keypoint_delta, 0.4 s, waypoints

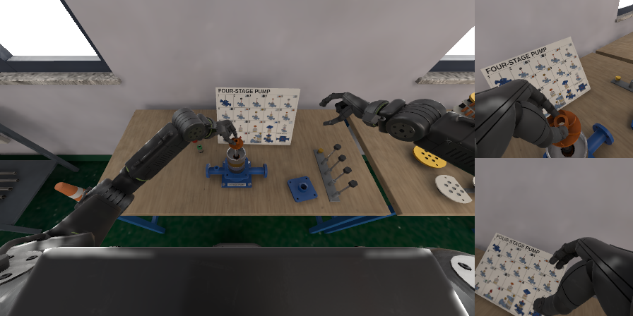R 280 348 392, -50 81 30, 0 -34 94, 53, tips 13 6 104, 20 72 105, 6 72 105, -8 34 56, -18 33 50. L -11 457 373, 49 86 -13, -26 0 -97, 7, tips 14 -25 104, 13 -53 105, 6 -37 56, -8 -35 49, -18 -34 45. Base. Head 0 57. Camera 1538, 0 84 54, 100 0 0

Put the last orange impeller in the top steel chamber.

R499500500501501496501498504t500500500i500500500m500501500r500500499l500500500 L501509499500500509496500494t501495499i501506499m500500500r500500499l500500500 B499501500
